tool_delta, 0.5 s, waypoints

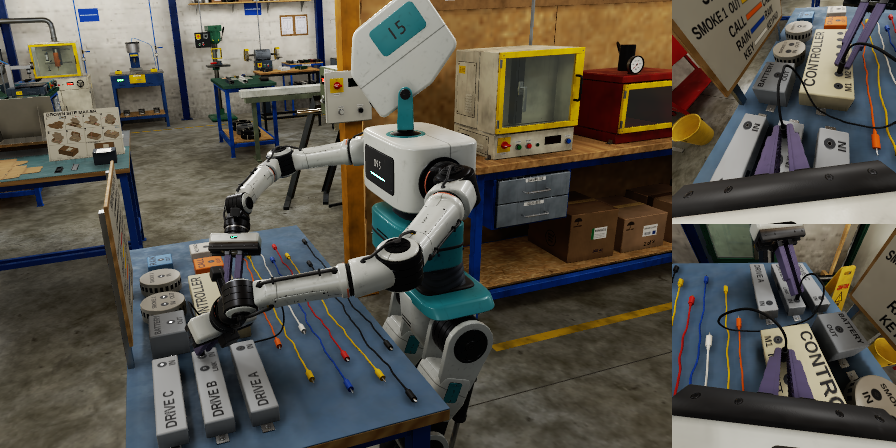R -290 644 1289, -3 70 -72, -100 -1 4, 12. L -314 655 1074, -46 70 54, 76 1 65, 11. Base. Camera 720, -1 34 94, 100 4 0

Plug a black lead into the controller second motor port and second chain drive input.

R484500512501498501489 L484500512499498500489 B500500500
